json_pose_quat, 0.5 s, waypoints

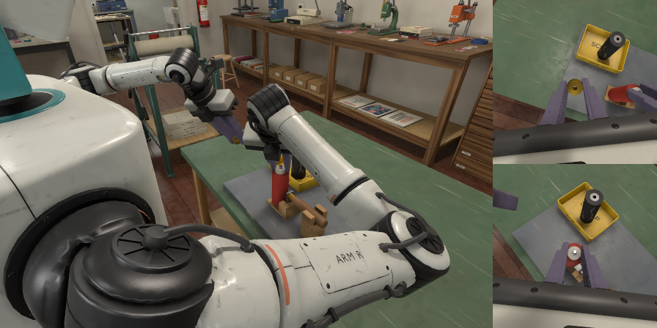R 532 -27 144, 50 23 -83, 41 -91 0, 24. L 537 125 171, 49 -12 -86, 13 -97 20, 29. Base. Camera 15 -374 550, 62 56 -54, 65 -76 -4
{"right": {"position": [0.532, -0.027, 0.144], "rotation": [0.061, -0.937, -0.199, -0.282], "gripper": 0.024}, "left": {"position": [0.537, 0.125, 0.171], "rotation": [0.083, 0.961, 0.088, 0.248], "gripper": 0.029}, "base": [0.000, 0.000, 0.000]}

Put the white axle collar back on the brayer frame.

{"right": {"rotation": [0.059, -0.937, -0.200, -0.281], "gripper": 0.050}, "left": {"position": [0.538, 0.125, 0.170], "rotation": [0.083, 0.961, 0.090, 0.247], "gripper": 0.000}}
